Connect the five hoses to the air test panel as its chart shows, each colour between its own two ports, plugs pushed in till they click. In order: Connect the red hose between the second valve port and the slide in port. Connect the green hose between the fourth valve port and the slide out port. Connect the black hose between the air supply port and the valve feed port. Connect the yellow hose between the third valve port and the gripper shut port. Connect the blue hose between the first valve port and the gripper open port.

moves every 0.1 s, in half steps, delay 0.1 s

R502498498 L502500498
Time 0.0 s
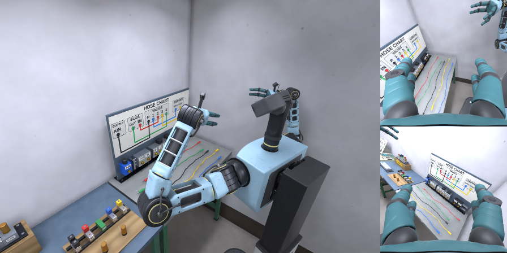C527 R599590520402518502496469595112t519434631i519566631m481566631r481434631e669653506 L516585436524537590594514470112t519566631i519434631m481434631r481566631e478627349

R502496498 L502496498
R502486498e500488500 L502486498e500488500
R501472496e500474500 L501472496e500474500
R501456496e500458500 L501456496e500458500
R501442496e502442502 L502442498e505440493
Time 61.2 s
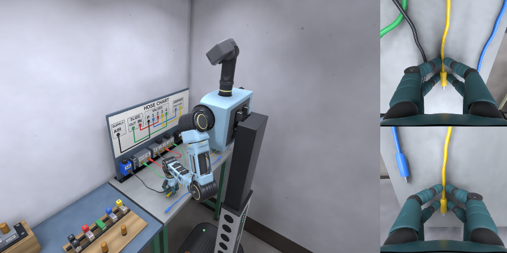C527 R559722571498600497418500557002t519492632i519510632m481514631r481486631e604648514 L479722456502600503582501443001t519507632i519489632m481486632r481513631e520650393

Rt500503498i500496498m500500501 Lt500492496i500510495m500508497r500492497
Rt500512494i500484492m500487495r500512496 Lt500485492i500522489m500520492r500480492
Rt500519489i500473484m500475488r500523489 Lt500477486i500531480m500529484r500471484
Rt500524486i500466478m500469482r500530483 Lt500476485i500533478m500531482r500469482
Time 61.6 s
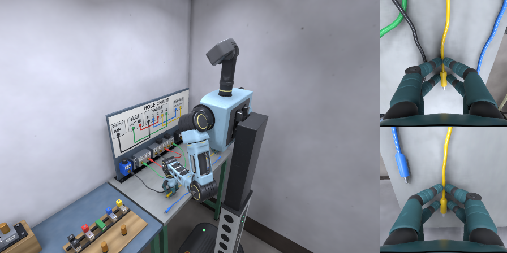C527 R559722571497600497418500557001t519492632i519509632m481514631r481487630e604649514 L479722456502600504582500443000t519506632i519490632m481488631r481512631e520650393

L500504500r500470482
Rm500471483r500528484
R498498498 L500500502
R493480495504494499500 L505480511502504502500
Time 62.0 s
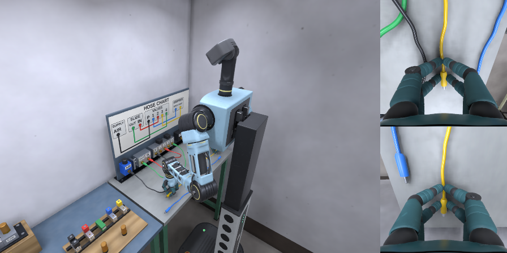C527 R559722571497600496418500557000t519493632i519508632m481512630r481489630e604649514 L479722456502600504582500443000t519505632i519491632m481489630r481512630e520650393

R486458493510486500500 L509456525507510503500
R474436495523470501500 L510432547514522509500
R463426500535454502500 L511420569522534516500
R458426505548442504500 L509414590532548526500
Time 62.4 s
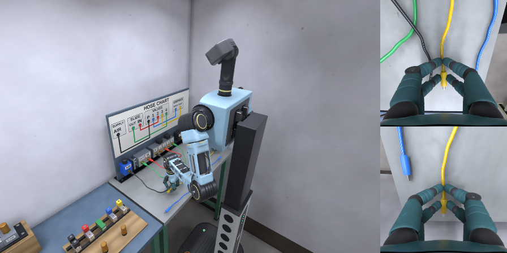C527 R557716571497600503413496549000t519493632i519508632m481512630r481489630e606647512 L480716461500600508578505437000t519505632i519491632m481489630r481512631e520649393

R453432510554434505500e548466483 L509416605540558534500
R450442513559430506500 L511428616544568542500
R444450516558428504500 L515442624542574544500
R435458520549422498500 L519458635532580544500
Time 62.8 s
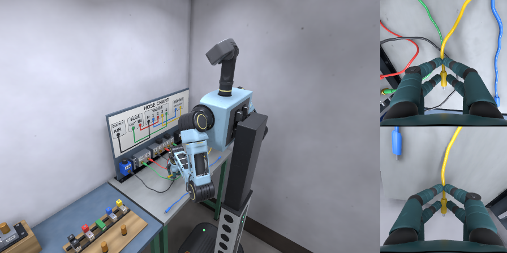C527 R549706573489595529402485513000t519493632i519508632m481512630r481489630e613642510 L481703478487595529551531420000t519505632i519491632m481489630r481512631e517649391

R427466522535418490500 L521472643521586540500t499478487
R418476526517416482500 L523484653507590533500i500532479
R414484529500416473500 L521494659497592523500
R413490533484418465500 L517498664485594507500
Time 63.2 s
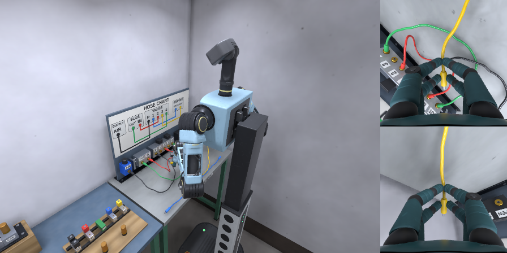C527 R538700577479590539406491468000t519493632i519508632m481512630r481489630e617640519 L484699500485588545504546411000t519504631i519491632m481489630r481512631e508653399

R416494535473424459500 L512500665478594495500
R416498537461430453500e379512647 L503502661473588481500
R419502540455436453500e352512627 L492504651474578473500
R421506542454446457500i500468479 L481508627479562472500
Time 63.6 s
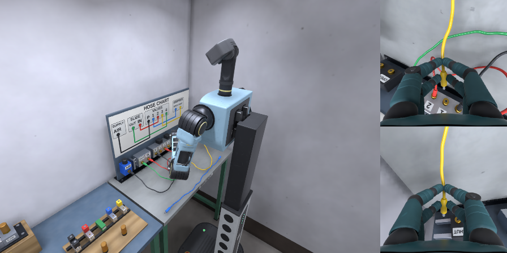C527 R524701582488598518426503433000t519493632i519507632m481512630r481489630e605642543 L486700526508593536461536415000t519504631i519491631m481489630r481512631e492654426

R425508541459456464500 L469512601486546474500
R436504535473472477500 L464510569494528483500
R448498526485484489500 L463504547
R467496516 L473500526
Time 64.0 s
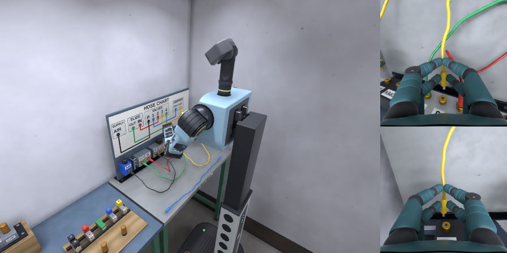C527 R514703588504600498442501418000t519493632i519507631m481512630r481489630e582643557 L482703541526593524446535423000t519504631i519491631m481489630r481512631e484643453

R481496508 L483498514
hold
R496498501 L496498501500500500500
L500498498
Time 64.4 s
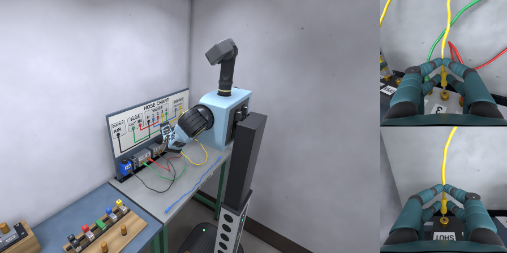C527 R510703590506600496445500417000t519493632i519507631m481512630r481489630e575642559 L478703545528593524445536424000t519504631i519491631m481489630r481512631e482639459

hold
hold
hold
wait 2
R503498495 L501498496
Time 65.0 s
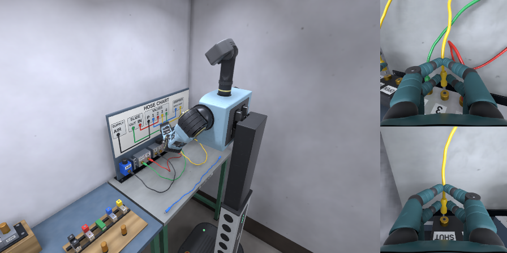C527 R509703590506600496445500417000t519493632i519507631m481512630r481489630e575642559 L478703545528593524445536424000t519504631i519492631m481489630r481512631e482638459

R503496495 L503498493
hold
hold
R501498496 L501498496
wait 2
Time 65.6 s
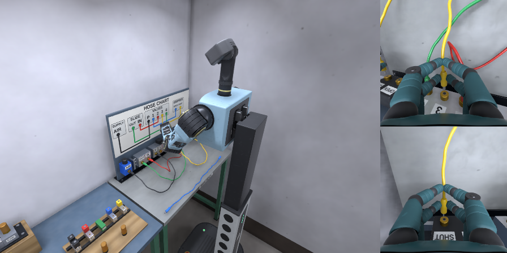C527 R510702590506600496445500417000t519493632i519507631m481512630r481489630e576642559 L478703545528593524445536424000t519504631i519492631m481489630r481512631e482639458

R496500499 L496500499503500503500
R492500500 L492504502505502505500
R490500502 L489504505
R488500503 L485502505503500503500
R489498505 L487498507
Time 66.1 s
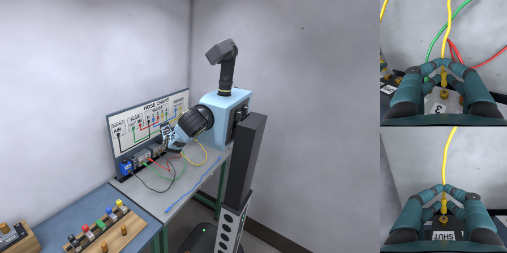C527 R509703590506600496445500417000t519493632i519507631m481512630r481489630e574642559 L477703546527593525444536426000t519503631i519492631m481489630r481512631e482639458

R489498505 L487498507
R487498507 L487498507
R484498510 L485498507
R480498511 L480498511
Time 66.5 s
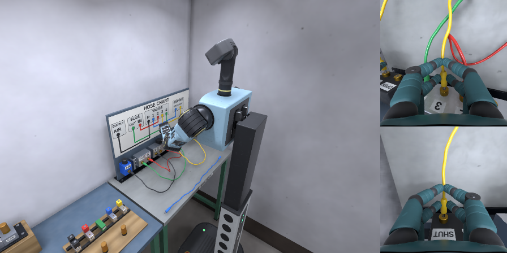C527 R507703591506600496445500417000t519493631i519507631m481512630r481489630e572642559 L475703547526593525444536425000t519503631i519492631m481489630r481512631e481637460

R478498513 L476498513
R475498516 L477500515t500479487e486462530
R477500515 L475500516
R478500513
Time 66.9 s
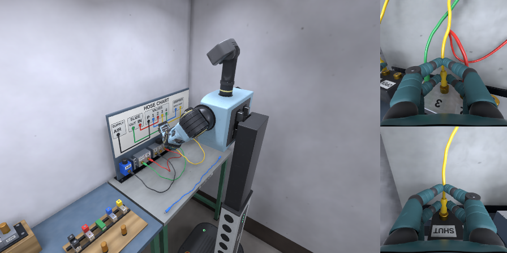C527 R505703593506600496445500417000t519494631i519507631m481512630r481489630e568641560 L474703548526593525444536425000t519503631i519492631m481489630r481512631e481633464

hold
R489500505 L489500505
R500500498 L496500499
R503500495 L499500496
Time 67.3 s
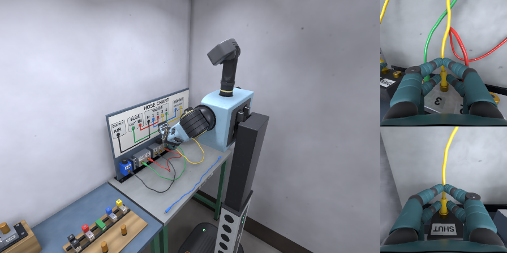C527 R504703593506600496445500417000t519494631i519507631m481512630r481489630e567640560 L473703548526593525444536425000t519503631i519492631m481489630r481512631e479631465

R507500492 L503502495e492514481
L503500495e493508487
L503500495
hold
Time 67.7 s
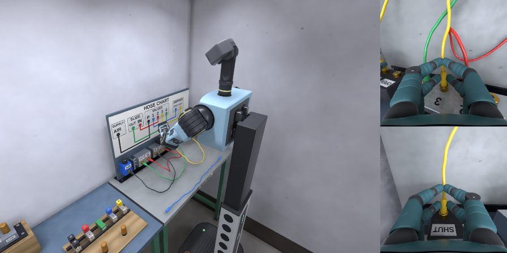C527 R504703593506600496445500417000t519494631i519507631m481512630r481489630e569641560 L473703548526593526444536425000t519503631i519492631m481489630r481512630e478633463

hold
hold
R501498496i500469479r500527484 L500500498i500530481m500529483
R500498498t500514491i500478486m500479489r500520489 L498500498t500487492i500521488m500521489r500478489
Rt500499497i500498496m500495497r500504498 Lt500504498i500503496m500505497r500495497
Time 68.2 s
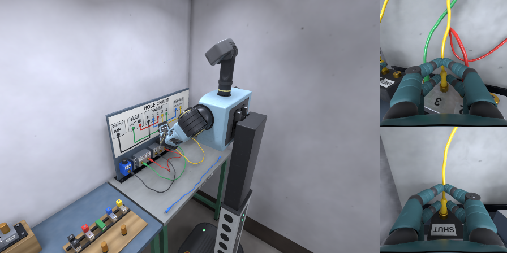C527 R504703593505600496445500417000t519494631i519507631m481512630r481489630e569641560 L473703548526593526444536425000t519503631i519492631m481489630r481512631e478634462

R502496498t500487500i500512500m500507501r500492501 L497496497t500515500i500489500m500493500r500507500
R503484495t499485501i500515500m500509501r500491501 L496482491t500517500i500486500m500491500r500509500
R507470492502500502500i500514501m500509501r500491501 L495466479m500490501r500509501
R515458484505504505500i500507501m500505501r500495501 L496456454501494504500t500505501i500494501m500495501r500508501
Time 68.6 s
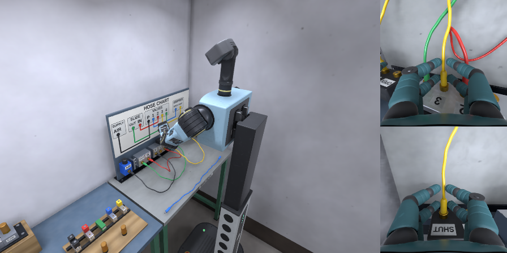C527 R505702593506600496445500417014t519484631i519514631m481516631r481484630e569641560 L473703548526593526444536425013t519515631i519486630m481484630r481516630e478634462

R529452473510510510500t500499500i500502500m500501500r500499500 L498454427504484509500t500501500r500502500
R550460456521520520500 L501462393508472519500t500499500r500499500
R567472440531530530500e636510448 L507472365513460524500m500501500
R579486430535540537500e657506423 L516484347518448527500
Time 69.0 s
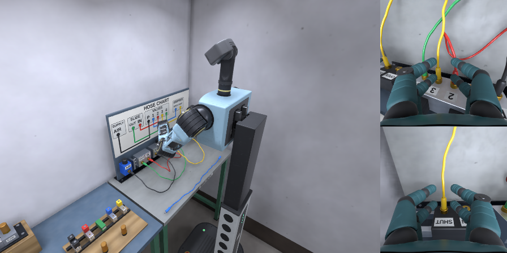C527 R508696590501600501441501419026t518479631i519521631m481521631r481479631e578642559 L471696540519594529448535422025t519521631i519480631m481479631r481522631e475642448

R582496425536546543500e659498402 L524492337522440524500
R583502422532552544500e647488384 L528496336523436520500
R583504422526556543500e631482367 L528498336521432512500
R583504422517562539500 L526498339517430502500
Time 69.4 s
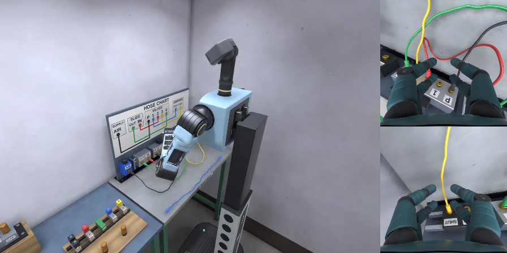C527 R520695580482596522424500435025t518479631i519520631m481520631r481480631e603642545 L473694516496591541468537413024t519520631i519480631m481480631r481520631e480651418

R586502424508566535500 L524498339513430493500
R586502426497568525500 L523498341509430484500
R585500430485568514500 L523500343501430477500
R578500436469566501500 L520500346485430468500
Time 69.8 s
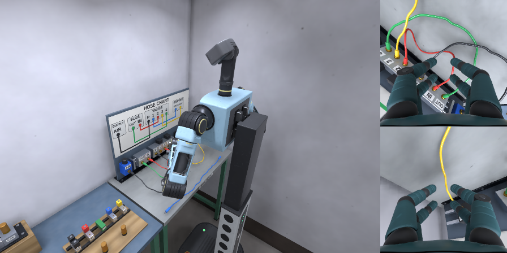C527 R533696568473590534408486464025t518479631i519520631m481520631r481480631e619638523 L477694491481588544502545411024t519520631i519480631m481480631r481520631e491649391

R572500443459562491500 L517502351471430461500
R567504449451558484500 L511506352462432457500
R565508449449556482500 L508512351458434456500
R568516446449556482500 L508522349460436460500
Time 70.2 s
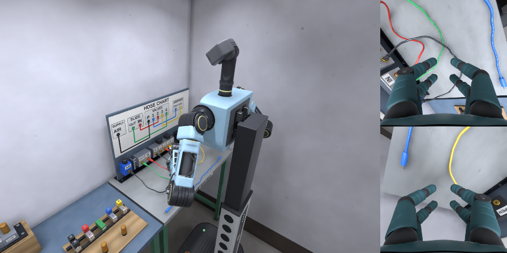C527 R545695559485596525401485500025t518479631i519520631m481520631r481480631e621636510 L480694467485595528542532415024t519520631i519480631m481480631r481520631e497641377

R572526443454556486500 L506532349466440466500e529442438
R567540449465550489500 L502544360476448475500e532436440
R558552455474544493500 L500554377484458483500
R544556466485534497500 L497558400490468492500
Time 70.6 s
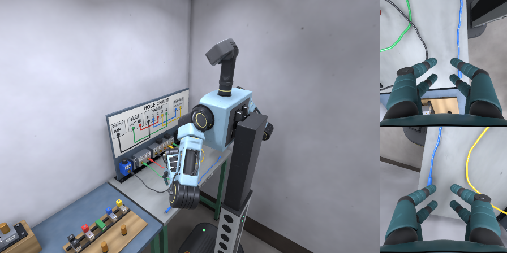C527 R556699550496600503405496531025t518479631i519520631m481520631r481480631e619637503 L481699444500600509571506430024t519520631i519480631m481480631r481520631e501632367

R533552474491526498500 L495552421493476497500
R521536485 L495536450
R511520494 L498520472
L500508490
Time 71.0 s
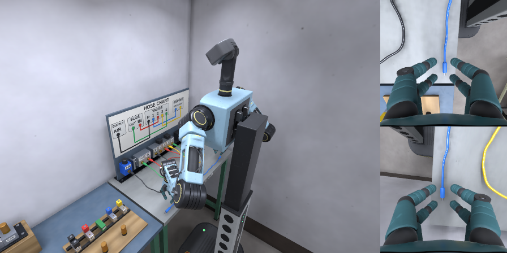C527 R562707545498600496411500546025t518479631i519520631m481520631r481480631e618635497 L481707430502600505581501442024t519520631i519480631m481480631r481520631e505625362

L500502498498498500500
L500500500
hold
hold
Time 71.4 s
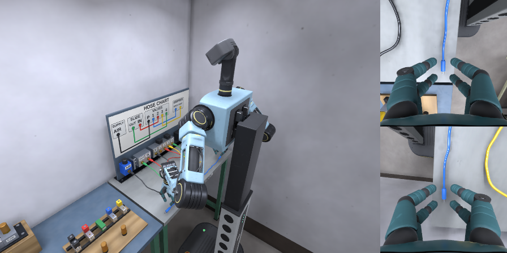C527 R562708545498600496412500547025t518479631i519520631m481520631r481480631e618635497 L481708429502600504582500443024t519520631i519480631m481480631r481520631e506625361

hold
R500500502 L500502502
R499502504 L499502506
hold
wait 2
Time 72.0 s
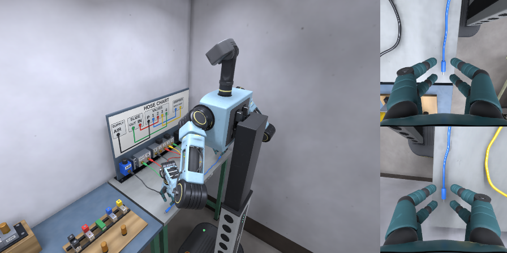C527 R562708545498600496412500547025t518479631i519520631m481520631r481480631e618635497 L481708430502600504582500443024t519520631i519480631m481480631r481520631e506625362

hold
R500522502 L500522500
R500544502500502500500 L500544500
R498562502 L500562502
R498566500 L500566502
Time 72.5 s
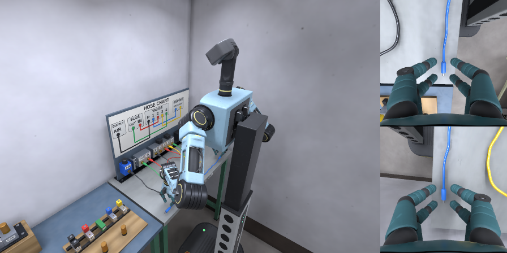C527 R562711545498600496412500547025t518479631i519520631m481520631r481480631e617636498 L481711430502600504582500443024t519520631i519480631m481480631r481520631e506627363

R498560500 L501558504
R500546500 L500546502
R500530500 L502530502
hold
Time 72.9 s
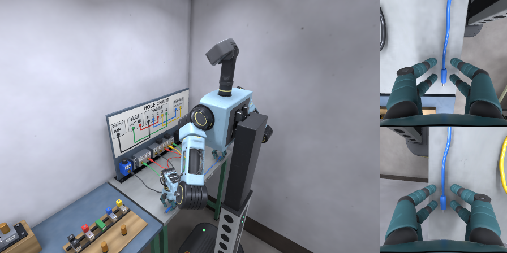C527 R562720546498600496412500548025t518479631i519520631m481520631r481480631e615639499 L481720430502600504582500443024t519520631i519480631m481480631r481520631e507631366

hold
hold
hold
Rt500505500i500496500m500495500r500504500 Lt500496500i500505500m500505500r500496500
R500504500 L500504500
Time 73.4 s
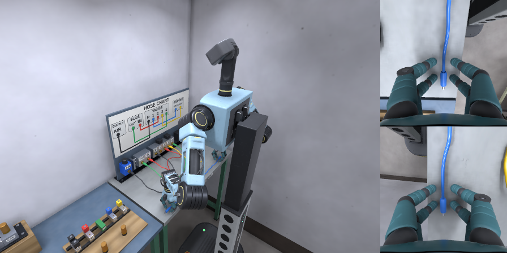C527 R562722546498600497412500548025t518479631i519520631m481520631r481480631e614639499 L481722430502600504582501443024t519520631i519480631m481480631r481520631e507632366

Rt500505500i500496500r500504500 Lt500496500i500505500m500505500r500496500
Rt500505500i500496500m500495500r500504500 Lt500496500i500505500m500505500r500496500
Rt500505500i500496500r500504500 Lt500496500i500505500m500505500r500496500
Rt500505500i500496500m500495500r500504500 Lt500496500i500505500m500505500r500496500
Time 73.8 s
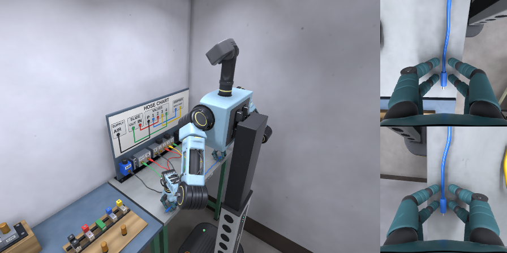C527 R562722546498600497412500548013t518486631i519516631m481516631r481484631e614639499 L481722430502600504582501443012t519515631i519486631m481484631r481516631e507632366

Rt500505500i500496500m500495500r500504500 Lt500496500i500505500m500505500r500496500
Rt500505500i500496500r500504500 Lt500496500i500505500m500505500r500496500
Rt500505500i500496500m500501500r500499500 Lt500496500i500505500m500501500r500501500
Rt500505500i500496500r500499500 Lt500495500i500505500r500501500
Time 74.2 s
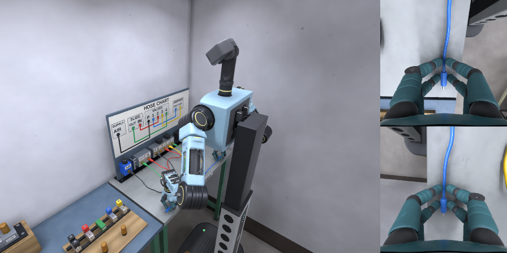C527 R562722546498600497412500548003t518492631i519511631m481513631r481486631e614639499 L481722430502600504582501443002t519510631i519491631m481487631r481514631e507632366

Rt500506500i500495500 Lt500495500i500506500
Rt500507499 Lt500494500i500507499
Rt500503499i500493499 Lt500497499i500504498m500501500r500499500
Rt500507497i500490496m500493498r500507498 Lt500489495i500517492m500514495r500487495
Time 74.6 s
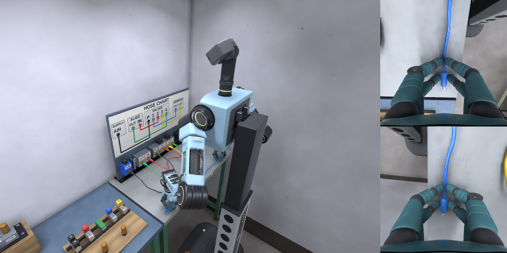C527 R562722545498600497412500548001t518494633i519511632m481515631r481486631e614639499 L481722430502600504582501443001t519509633i519492633m481487631r481515631e507632366

Rt500515492i500478489m500481492r500519492 Lt500481489i500528483m500525487r500475488
Rt500523486i500469480m500471484r500529484 Lt500476486i500535476m500532481r500469482
Rt500524485i500467478m500470482r500529482
Rr500528483 Li500534477m500530482r500470483
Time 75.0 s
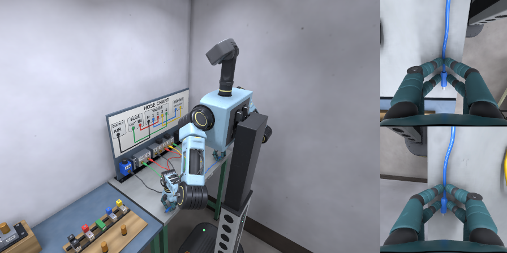C527 R562722545498600496412500548000t518494632i519510632m481512630r481489630e614639499 L481722430502600504582501443000t519507632i519493632m481489630r481512630e507632366

Ri500468479m500471483
hold
R498500500 L500500502500502500500
R496482499500496500500e501498494 L504482509500504498500
R489462498500492500500 L507460523500510500500
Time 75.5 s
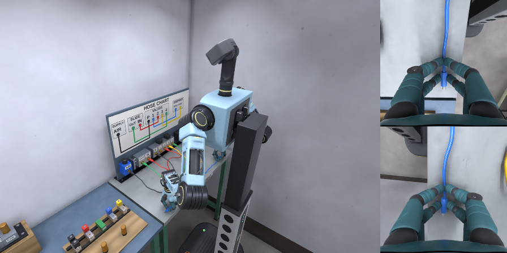C527 R562722545498600496412500548000t518495632i519510632m481512630r481489630e614639499 L481722430502600504582501443000t519506631i519493632m481489630r481512630e507632366

R474440504504480501500 L504438548502518502500
R458428513511468502500 L499426572506530507500
R444424525521454504500 L492420596511542514500
R435424533530442508500 L487418611516554525500
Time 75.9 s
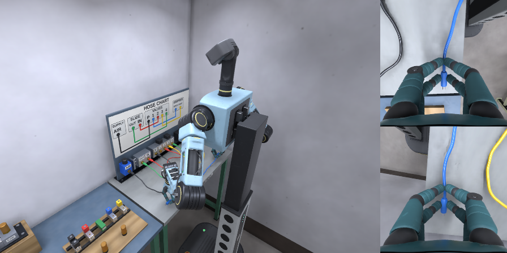C527 R558713546498600500407498537000t518495632i519510632m481512630r481489630e616638499 L481713438500600505575503434000t519506631i519493632m481489630r481512630e505632367

R430434536539436512500 L488426623524564534500
R430446536545434517500 L489440627530570543500
R428460536549434518500 L493456628533572546500t500478487
R426472537549434518500 L494470630533574548500
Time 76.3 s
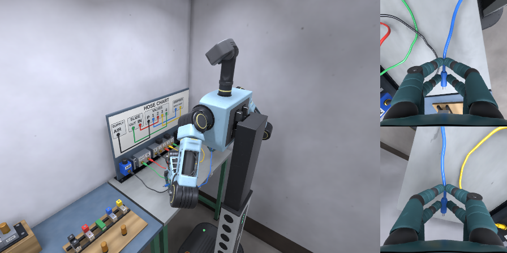C527 R547703552489598518401488503000t518495632i519510632m481512630r481489630e619637506 L479702457486597519547523415000t519506631i519493632m481489630r481512630e500637371

R421480540541430511500 L495480636525578540500
R413486544529426504500 L493488645515580530500
R406492549514426489500e455534622 L490494652501584516500
R401496554499426476500e421544642 L487498656493584504500
